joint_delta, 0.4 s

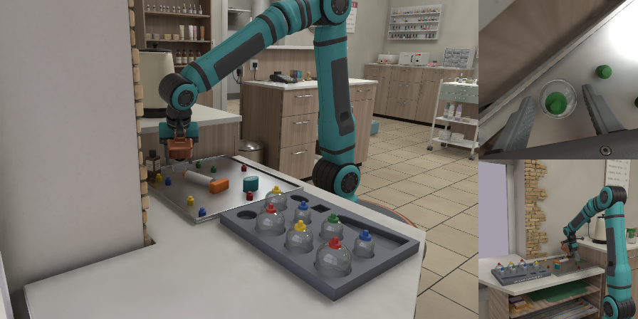R joints -4 6 116 -19 64 -64, 647 -21 761, -6 -30 -95, -98 21 0, 57. Camera 903 1016 1096, -38 -87 -30, -92 40 2

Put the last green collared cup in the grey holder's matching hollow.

R500500501500499500461
